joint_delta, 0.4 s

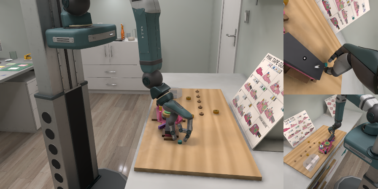R joints 14 71 104 -36 -28, 567 -127 40, 5 -31 -95, 99 15 0, 11, tips 15 28 124, 16 65 126, 7 44 74. Torso joints 836. Base. Camera 771 -843 493, -41 84 -36, 90 43 -3

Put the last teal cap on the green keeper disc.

R500518486496500501t500501500i500499500m500500500 B500500500
